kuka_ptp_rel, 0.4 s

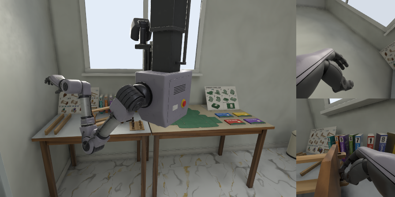R joints 22 7 84 11 -43 44, 691 -293 882, 51 47 -72, 80 -56 20, 0, tips 13 37 124, 21 57 125, 5 45 63, -12 43 56, -28 40 50. L joints 31 13 132 6 -74 0, 577 316 1223, 79 11 -61, -62 12 -78, 42, tips 15 -18 124, 23 -75 126, 5 -75 125, -13 -76 122, -34 -76 110. Torso joints 419. Base. Camera -435 702 1438, 59 -76 -28, -78 -62 2

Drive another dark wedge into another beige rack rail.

R: PTP_REL {A1 -0.12, A2 -0.30, A3 0.07, A4 -0.33, A5 0.04, A6 0.08}
R: GRIP(0.6)
R: SET_thumb({thumb_x 1.5, thumb_y 0.1, thumb_z -0.2})
L: PTP_REL {A1 -0.05, A2 0.19, A3 0.05, A4 0.10, A5 0.00, A6 0.11}
L: GRIP(42.0)
